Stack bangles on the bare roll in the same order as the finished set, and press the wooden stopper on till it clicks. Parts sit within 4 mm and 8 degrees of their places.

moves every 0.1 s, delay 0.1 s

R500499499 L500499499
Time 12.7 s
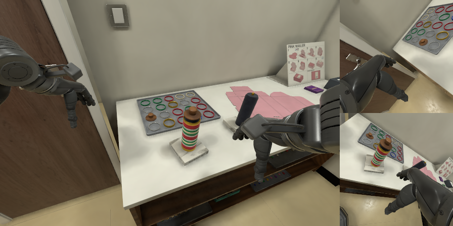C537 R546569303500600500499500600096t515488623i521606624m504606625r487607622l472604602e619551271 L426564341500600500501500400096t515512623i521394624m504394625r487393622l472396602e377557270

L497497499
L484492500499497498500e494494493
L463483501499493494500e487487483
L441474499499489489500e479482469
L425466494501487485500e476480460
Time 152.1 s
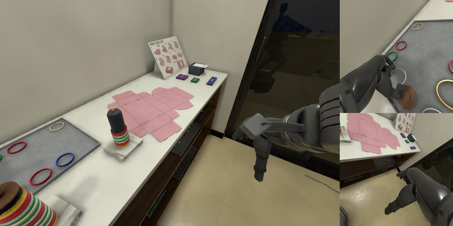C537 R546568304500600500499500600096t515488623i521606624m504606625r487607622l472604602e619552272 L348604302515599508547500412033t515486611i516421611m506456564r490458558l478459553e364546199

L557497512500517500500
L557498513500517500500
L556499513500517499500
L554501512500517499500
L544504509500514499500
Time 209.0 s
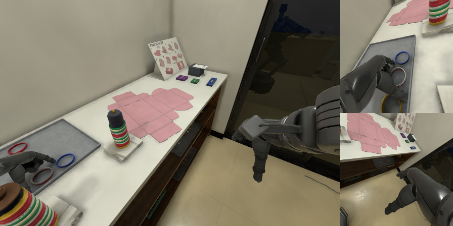C537 R546569304500600500499500600096t515488623i521606624m504606625r487607622l472604602e619552272 L389609312517599501502500400069t514510623i515396624m506456574r490459563l478460557e361554211

L500499499500500498500t501491501i500511502
L500499499500500495500t501488501i500516502r500500502
L498499499500500491500t501488501i500508501
L497498500500500487500t500492500i500504500
L496498500500500485500i500503500
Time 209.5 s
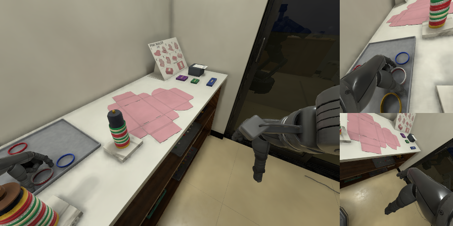C537 R546569304500600500499500600096t515488623i521606624m504606625r487607622l472604602e619552272 L389609311526597500502500400052t515499626i515408626m506456575r490460566l479461560e361554211

L496498500500500484500t500499499i500499500
L496498500501500484500t500499500i500508500m500500499r500500499l500500499
L496498500501500484500t500499500i500501500m500500499r500500499l500500499
L497499500501500486500t500495500i500504500
L499499500500500489500t500500499i500497500m500500501r500500501l500500501
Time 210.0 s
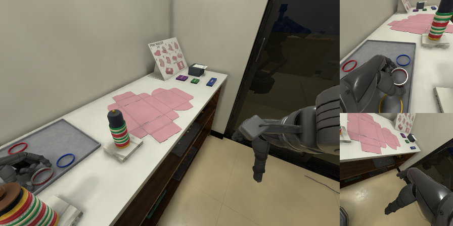C537 R546569304500600500499500600096t515488623i521606624m504606625r487607622l472604602e619552272 L387608312551586501502500400046t515495625i515413626m506456574r490460565l479461559e361555210

L500500500500500494500t500498500i500503500m500500501r500500501l500500501
Lt500502500i500498500
hold
hold
hold
hold
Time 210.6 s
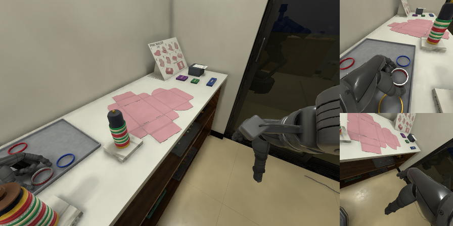C537 R546569304500600500499500600096t515488623i521606624m504606625r487607622l472604602e619552272 L387608312557582501502500400046t515495625i515411626m506456575r490460566l478461560e361555211

hold
L501499499
L501499498
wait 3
Lt500498500i500501500
Lt500492500i500507500
Lt500499500i500500499
Lt500495500i500504500m500500498r500500498l500500498
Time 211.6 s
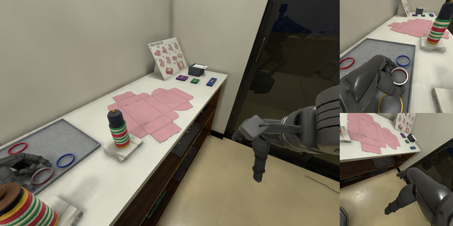C537 R546569304500600500499500600096t515488623i521606624m504606625r487607622l472604602e619552272 L387608311557582501502500400040t515491625i515415626m506456575r490460566l478461560e361555210

Lt500499500m500500499r500500499l501500500
Lt500497500i500505500r500500501
Lt500497500i500504500m500500501r500500501l500500501
Lt500501500i500500499
Lt500497500i500503500m500500499r500500499l500500499
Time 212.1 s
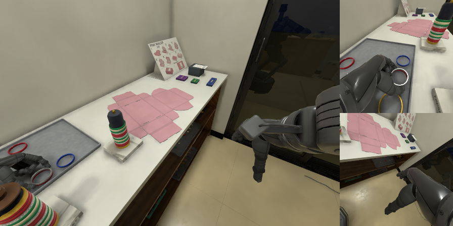C537 R546569304500600500499500600096t515488623i521606624m504606625r487607622l472604602e619552272 L387608311557582501502500400038t515489625i515418626m506456574r490460566l479461560e361555210

Lt500495500i500505500m500500497r500500497l501500497
Lt500494499i500506500
Lm500500497r500500497l501500497
Lt500494500m500500497r500500497
Li501506500m500500497r500500497l500500498
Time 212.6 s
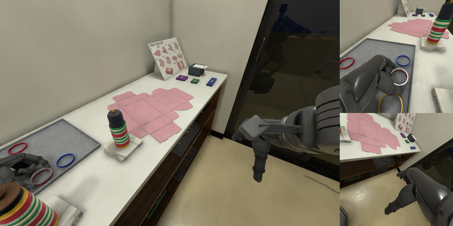C537 R546569304500600500499500600096t515488623i521606624m504606625r487607622l472604602e619552272 L387608311557582501502500400036t515489624i515418625m506456570r490460563l479461556e361555210

L500498500m500500497r500499498l500499498
hold
hold
L501497500r499499499l500499499
L501494499
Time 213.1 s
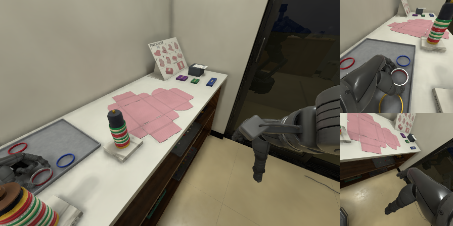C537 R546569304500600500499500600096t515488623i521606624m504606625r487607622l472604602e619552272 L387608312557582501502500400036t515489625i515419626m506456567r490459560l479460554e361555210

L501489499
L502484500
L508476504500501499500
L515469508500502499500e499502507
L523460513500504499500
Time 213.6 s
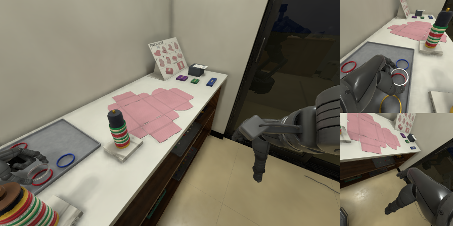C537 R546569304500600500499500600096t515488623i521606624m504606625r487607622l472604602e619552272 L389601312558582501502500400036t515489625i515419626m506456567r490459559l478459554e361555210

L530455517500505499500
L536454520500505499500
L539457522500505499500
L542461524500505499500
L544464525500505498500
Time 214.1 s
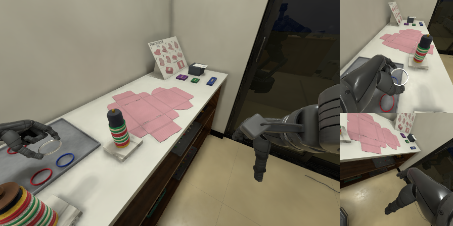C537 R546569304500600500499500600096t515488623i521606624m504606625r487607622l472604602e619552272 L404580321559581496494500400036t515489625i515419626m506456567r490459559l478459554e360553221

L546468526500505498500
L547470527500505499500
L549472527500506499500e512484548
L549474527500505499500e515482545
L548477526501505498500t502494499e518482544
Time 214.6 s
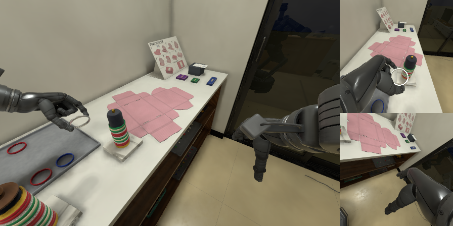C537 R546569304500600500499500600096t515488623i521606624m504606625r487607622l472604602e619552272 L427565335560579490484499401036t515489625i515419626m506456567r490459559l478459554e364547243

L546481525501505498500
L538488521500504499500
L528493515500503499500
L517498509
L509499504t499494500
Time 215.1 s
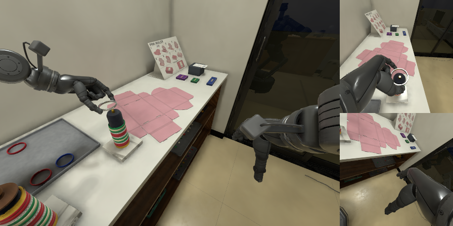C537 R546569304500600500499500600096t515488623i521606624m504606625r487607622l472604602e618552271 L446559345561578485477500403036t516489624i515418626m506456567r490459559l478459554e372541261

L504499501501500500500
hold
hold
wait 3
L499499498
hold
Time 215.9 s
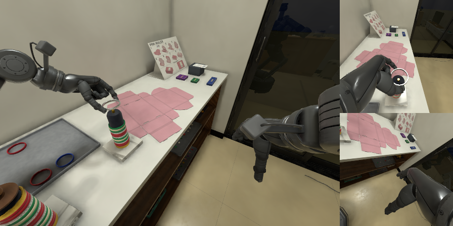C537 R546569304500600500499500600096t515488623i521606624m504606625r487607622l472604602e619552271 L447559346561578486477500403036t515489624i515418626m506456567r490459559l478459554e374541263

hold
hold
L501508499
L501517500
L500521500
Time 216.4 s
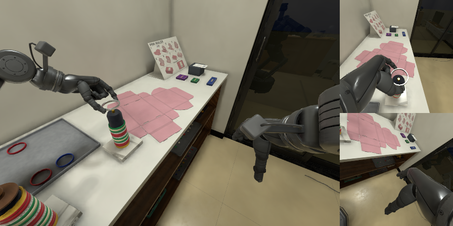C537 R546569304500600500499500600096t515488623i521606624m504606625r487607622l472604602e619552271 L447560346561578486477500403036t515489624i515418626m506456567r490459559l478459554e373541263

L500518500500500500500
L500519499
L501521499
L500522498
L500521499
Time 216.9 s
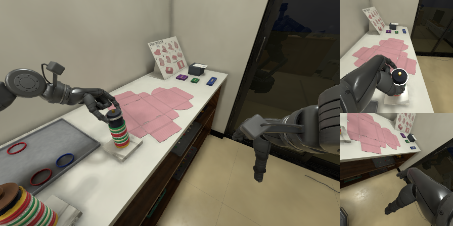C537 R546569304500600500499500600096t515488623i521606624m504606625r487607622l472604602e619552271 L447570346561578485477500403036t515489624i515418626m506456567r490459559l478459554e372545263

L500515499e499502499
L500510499
hold
hold
L501499499
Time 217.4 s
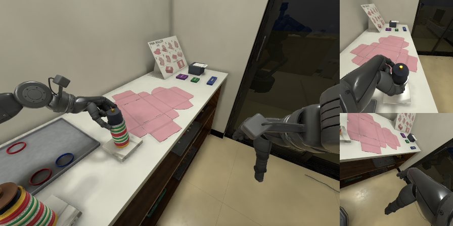C537 R546568303500600500499500600096t515488623i521606624m504606625r487607622l472604602e619551271 L447577346561578485477500403036t515489624i515418626m506456567r490459559l478459554e372547262

hold
hold
hold
L499498499t500496500i500504500
L498496499t500499500i500501500
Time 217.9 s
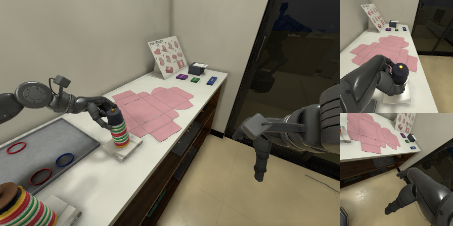C537 R546568303500600500499500600096t515488623i521606624m504606625r487607622l472604602e619551271 L447577346561578486477500403036t515489624i515418626m506456567r490459559l478459554e372547262

L496492500t500501500i500499500
L495487501t500501500i500499500
L495477501t500502500i500498500
L496467498t500503500i500497500
L490463492500497501500t500507500i500493500m500500503r500500502l500500502
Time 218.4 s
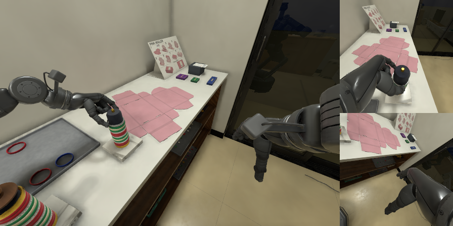C537 R546568303500600500499500600096t515488623i521606624m504606625r487607622l472604602e619551271 L445573346561578486477500403039t515490624i515417626m506456567r490459559l478459554e372546262

L480466485500494501500t500508500i500492500m500500505r500501504l500500503
L467484477500492501500m500500505r500501505
L457504472500492501500m500500504r500501504
L453518470500492501500l500500502
L453523470500492501500
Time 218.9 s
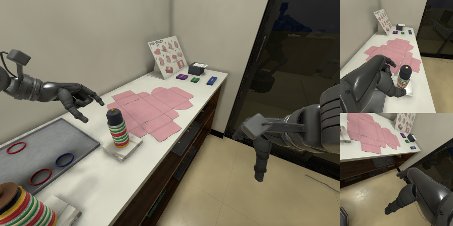C537 R546568303500600500499500600096t515488623i521606624m504606625r487607622l472604602e618551271 L433563339561579492486500401051t515499624i515408626m506456572r490460564l478459556e366545250

L456526470500492501500m500500501r500500501
L457529471499492502500l500501501
L458531472499492502500
L460533474500493501500
L462536474500492501500l501501500
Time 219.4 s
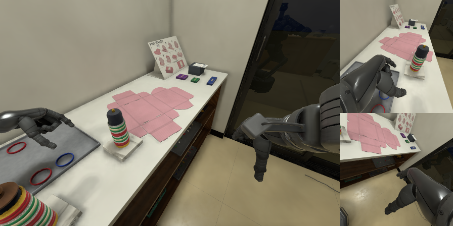C537 R546568304500600500499500600096t515488623i521606624m504606625r487607622l472604602e619551272 L411576325560580500501500400052t515499624i515408626m506457574r490460566l478460559e361552226

L463539475500492501500e501508461
L466539477500492502500l501501501e502507466
L469539479500492502500e503508471
L476533483500493501500e504502478
L483526487500495501500e502503485
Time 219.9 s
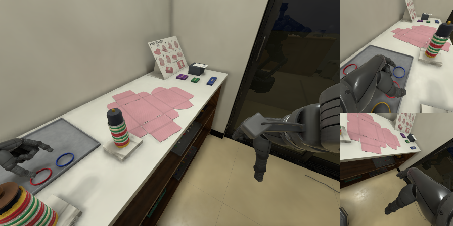C537 R546568304500600500499500600096t515488623i521606624m504606625r487607622l472604602e619552272 L392596314557581508514500401052t515499624i515408626m506457574r490460566l479461559e362556208

L490516492500497501500e502502492
L495507496500498501500
L498504498
hold
L501499500
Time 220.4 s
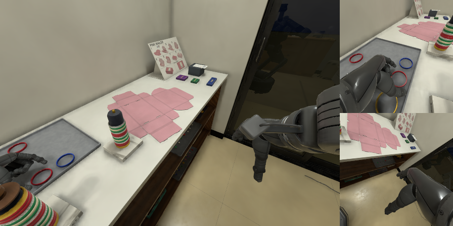C537 R546569304500600500499500600096t515488623i521606624m504606625r487607622l472604602e619552272 L387605311556582512520500402052t515499624i515408626m506457574r490460566l479461560e362557204

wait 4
L502498500
hold
hold
L501499500
hold
hold
L500505500t500499500
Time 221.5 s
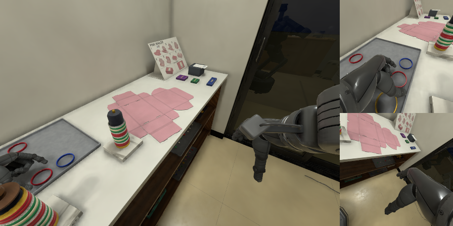C537 R546569304500600500499500600096t515488623i521606624m504606625r487607622l472604602e619552272 L387605311556582511520500402052t515499624i515408626m506457574r490460566l479461560e362556204

L500511500499500500500t500495500i500504500m500500499r500499499l500500499
L500512500t500498500i500501500m499500500r500499500l500499500
L501507500t500498500i500501500m499500500l501500500
L501503500t500496500i500504500m500500498r500500498l500500499
Lt500499500i500501500m501500500r500501500l500501500
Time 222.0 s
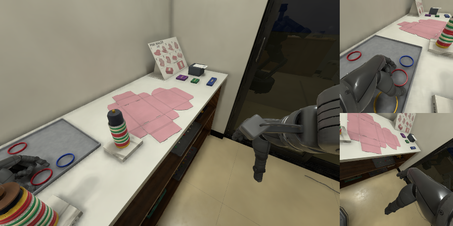C537 R546569304500600500499500600096t515488623i521606624m504606625r487607622l472604602e619552272 L387609311556582511520499402048t515496624i515410626m506457574r490459566l479461559e362556205

Lt500496500i500504500m501500499r500500499l500500499
Lt500496500i500504500m500500498r500499498l500499498
Lt499496500m500500497r500500497l501499498
Lt499496500i500505500m500500497r500500497l501499498
L501501499t499496500m500500498r500499498l500500498
Li499505500m500500498r500499498
Lt499496500i499505500
Lt499496500
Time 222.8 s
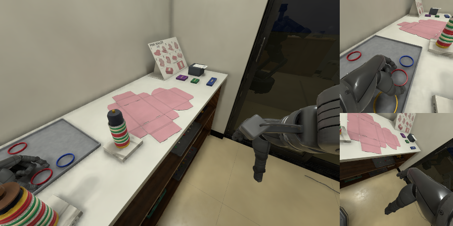C537 R546569304500600500499500600096t515488623i521606624m504606625r487607622l472604602e619552272 L387609311556582511520499402041t516491624i516414625m506456569r490459561l478460555e362556205

hold
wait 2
L500500499t499497500i500505500
L500497499
L500493499
L501488499t500496500i500504500
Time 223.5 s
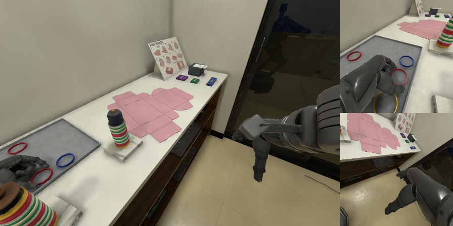C537 R546569304500600500499500600096t515488623i521606624m504606625r487607622l472604602e619552272 L387609311556582511520499402036t516488625i516417625m506456568r490459561l478460555e362556205

L505482498500501500500
L512476497500502500500
L521469497500504499500
L529463498500506499500
L535459502500508499500
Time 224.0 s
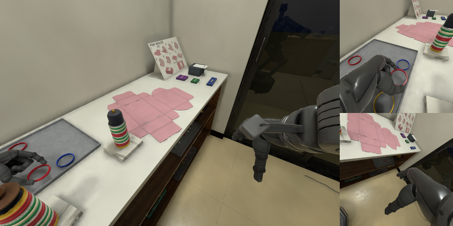C537 R546569304500600500499500600096t515488623i521606624m504606625r487607622l472604602e619552272 L391600310557582509518499402036t515488625i515417625m506456568r490459561l478460555e362556204

L537459507500508499500
L539460513500508499500
L539463518500508499500
L539467523500508498500
L539470527500508498500
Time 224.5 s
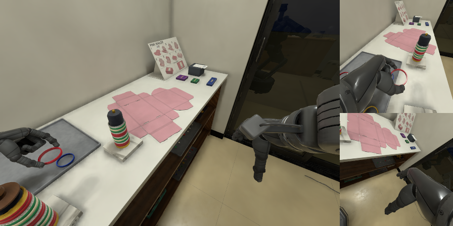C537 R546569304500600500499500600096t515488623i521606624m504606625r487607622l472604602e619552272 L409580314559581502504499400036t515488625i515417625m506456568r490459561l478460555e361554214

L538472531501508498500
L538473533501508499500
L538475534501507499500
L538476533500507499500e513485551
L538478533500507499500
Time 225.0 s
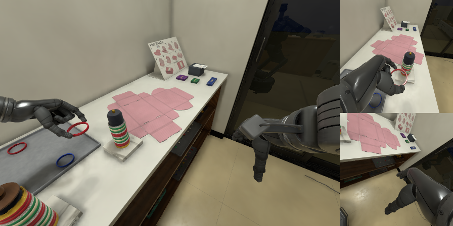C537 R546569304500600500499500600096t515488623i521606624m504606625r487607622l472604602e619552272 L427567329560580494490499400036t515488625i515417625m506456568r490459561l478460555e363549239

L538480532501507499500t501495500
L535486528501507499500
L528492521501506499500
L520496514501504499500
L512499507
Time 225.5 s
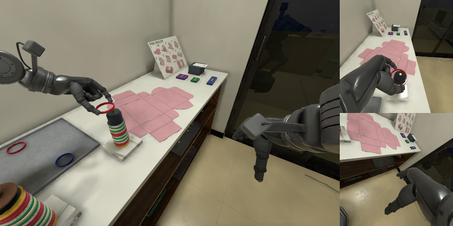C537 R546568303500600500499500600096t515488623i521606624m504606625r487607622l472604602e618551271 L444558343560579486478500402036t516487625i515417625m506456568r490459561l478460555e372542261

L506500503
L502500500500500500500
hold
L500499499
hold
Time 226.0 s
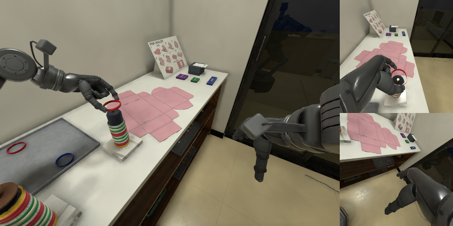C537 R546568303500600500499500600096t515488623i521606624m504606625r487607622l472604602e619551271 L448558346561578485477500403036t516487625i515417625m506456568r490459561l478460555e374542264

hold
hold
L500499498
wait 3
L499507498
L499516498
L500520498
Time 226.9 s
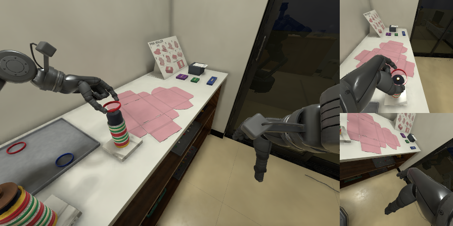C537 R546568303500600500499500600096t515488623i521606624m504606625r487607622l472604602e618551271 L447560345560578485477500403036t516487625i515417625m506456568r490459561l478460555e373542264

L500519499e499504499
L500517499
L500516499
L501516499
L500514499
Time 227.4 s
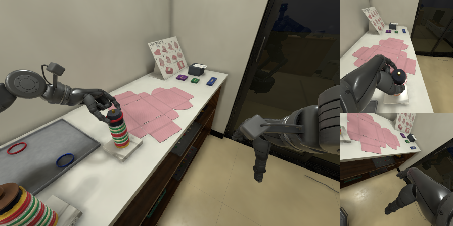C537 R546569304500600500499500600096t515488623i521606624m504606625r487607622l472604602e619552272 L447570346561578485476500403036t516487625i515417625m506456568r490459561l478460555e372546263

L500511499
L500507499
hold
hold
hold
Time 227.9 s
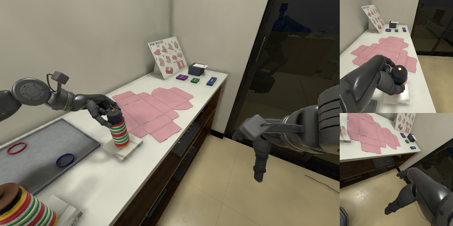C537 R546569304500600500499500600096t515488623i521606624m504606625r487607622l472604602e619552271 L447575346561578485477500403036t517487625i515417625m506456568r490459561l478460555e372548262

L500499499t500498500i500502500
L499497499t499500500i500501500
L496493500t500501500i500499500
L494487500t500502500i500498500
L495479500t500503500i500497500
L497472500500499500500t500508500i500493500m500500502r500500502l500500502
L491466499500493500500t499509500i500493500m500500504
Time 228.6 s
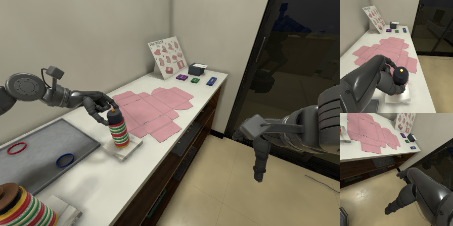C537 R546569304500600500499500600096t515488623i521606624m504606625r487607622l472604602e619552271 L445571346561578485477500403039t516489625i515415625m506456568r490459561l478460555e372547262

L481466499500485501500m500500505e494483486
L468473499500481501500r500500502l500500502e490488479
L459484499500480500500r500500502e489495477
L453494500499480500500m500500501r500500502
L452497500499480501500l501500501
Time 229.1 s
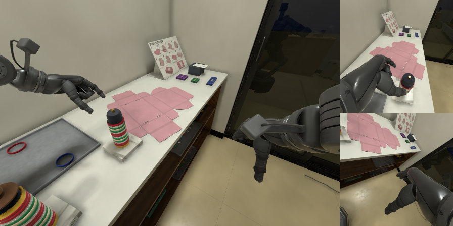C537 R546569303500600500499500600096t515488623i521606624m504606625r487607622l472604602e618552272 L434557347562579500500500400051t515498625i515408626m506457573r490459564l478460558e369542255

L452499500499481501500r500501501
L453499501500481501500r500501501
L453499501500481501500l500501501
L453498500500480501500
L453498500499480501500
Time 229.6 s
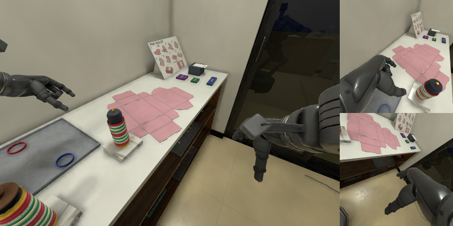C537 R546569304500600500499500600096t515488623i521606624m504606625r487607622l472604602e619552272 L410557348558579519533499406051t515498625i515408626m506457574r490460566l479461559e365544245

L454498500499480501500
L453499501500480501500
L454500501500480501500
L454502500500480501500e497500492
L455504499499480501500e499500494
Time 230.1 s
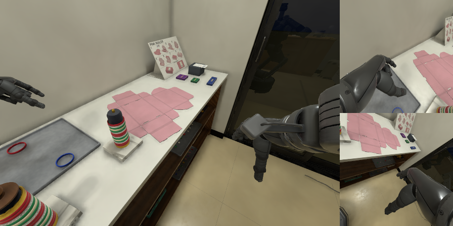C537 R546569304500600500499500600096t515488623i521606624m504606625r487607622l472604602e619552272 L386557349548580537563498422051t515498625i515408625m506457574r490460566l478461560e363546239

L455508498499480501500e498501494
L456512497499481501500e498504495
L457516497500481501500e498504495
L460520495500480501500e498505495
L464525494500480501500e499505495
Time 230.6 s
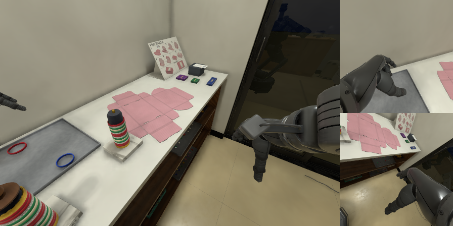C537 R546569304500600500499500600096t515488623i521606624m504606625r487607622l472604602e619552272 L362563349532581549585498447051t515498625i515408625m506457574r490460566l478461560e362547237

L468530492500480501500e499505496
L473535491500480501500
L478538489499480501500
L484541488499480501500
L488542488500480500500
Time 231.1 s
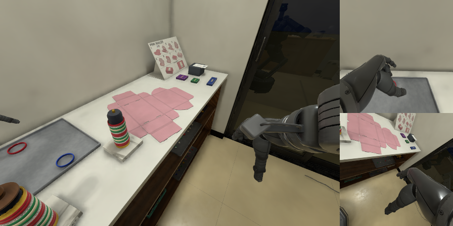C537 R546569304500600500499500600096t515488623i521606624m504606625r487607622l472604602e619552272 L346579346513581557598499479051t515498625i515408625m506457574r490460566l478461560e362549235

L493543488500480500500
L496541489500481501500
L499534490499483501500
L501525492499486501500
L502514495500491500500
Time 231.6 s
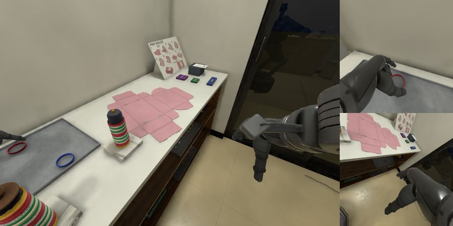C537 R546569304500600500499500600096t515488623i521606624m504606625r487607622l472604602e619552272 L341600341494582557599500512051t515498625i515408625m506457574r490460566l478461560e362552238

L501507497
L501502498500499500500
L501500499
hold
hold
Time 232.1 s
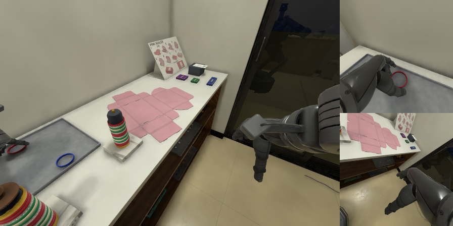C537 R546569304500600500499500600096t515488623i521606624m504606625r487607622l472604602e619552272 L341605340489582556598500520051t515498625i515408625m506457574r490460566l478461560e363553240

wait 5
L501504500t500498500i500503500
L501509500500500499500
L501511499t500498500
L501506499i500503500l501500499e500498501
L501502499t500497500i500504500m500500497r500499498l501499498e500497501
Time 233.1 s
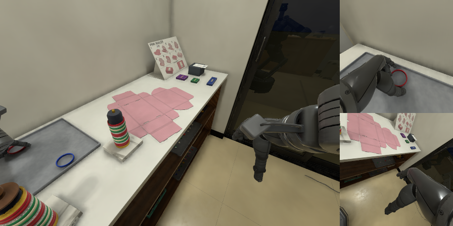C537 R546569304500600500499500600096t515488623i521606624m504606625r487607622l472604602e619552272 L341608340490582556598499520048t515497625i515411625m506457574r490460566l478461560e363553241

Lt500501500i499500500m500500501r500500501l501500500
L501500499t500497500i500504500m500500499r500500499l500500499
Lm500500498r500500498l500500498
Lr500500497
Lt499497500i499505500m500500497r500500497l500499498
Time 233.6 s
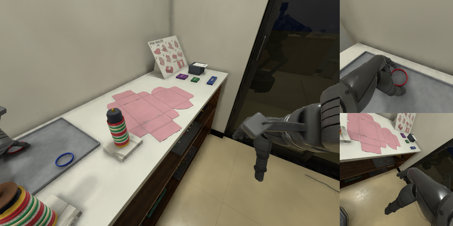C537 R546568303500600500499500600096t515488623i521606624m504606625r487607622l472604602e619551272 L341608340489582556598499520045t516495625i516413625m506457572r490460564l479461558e363552241

Lm500500497r500499498l500499498
L501501499t499497500
Li500504500r500499499
Lt500497500i500504500
hold
Li500505500
Lt499497500
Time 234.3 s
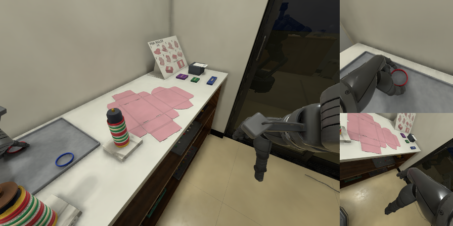C537 R546568303500600500499500600096t515488623i521606624m504606625r487607622l472604602e619551272 L341608340489582557598499520039t516491625i516417625m506457568r490459561l479460555e363552241

L501499499
L501497499
L500492499
L500487499t500497500i500504500
L504482501500502500500
L511481504500506500500
L519479507501511500500
